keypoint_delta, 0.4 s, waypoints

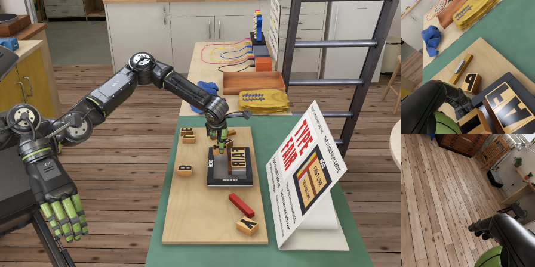R -297 563 691, 0 100 0, 65 0 -76, 96, tips 15 -12 123, 21 106 124, 4 106 125, -13 107 122, -28 104 102. L 51 753 1302, -1 100 -1, -6 -1 -100, 33, tips 16 -22 125, 24 -70 125, 6 -70 126, -10 -43 56, -22 -42 51. Base. Camera 828, -1 47 88, 100 3 0

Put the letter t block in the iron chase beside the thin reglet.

R499500500t500500500 L500500501502500516499499486t502480495i499511497m500508497r500501500l500500500 B500500500
